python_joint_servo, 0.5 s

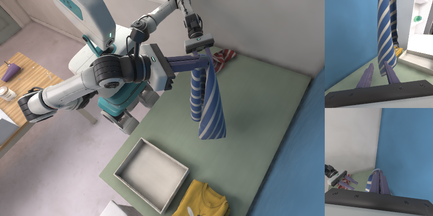R joints 147 25 -119 69 -18 46 -26, 570 6 585, 49 77 -41, 84 -54 0, 2. L joints 84 85 -72 131 91 -32 -172, 489 184 304, 68 -63 -37, -68 -73 0, 40. Torso joints 301. Base. Camera 770 -321 1004, -43 30 -85, 80 57 -20
right.servo_j([2.566, 0.435, -2.080, 1.204, -0.320, 0.805, -0.449])
right.gripper.move(0.002)
left.servo_j([1.471, 1.481, -1.254, 2.288, 1.582, -0.553, -3.007])
left.gripper.move(0.040)
torso.move(0.301)
base.move(0.000, 0.000, 0.000)

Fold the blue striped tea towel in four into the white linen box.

right.servo_j([2.567, 0.435, -2.080, 1.205, -0.320, 0.804, -0.448])
right.gripper.move(0.000)
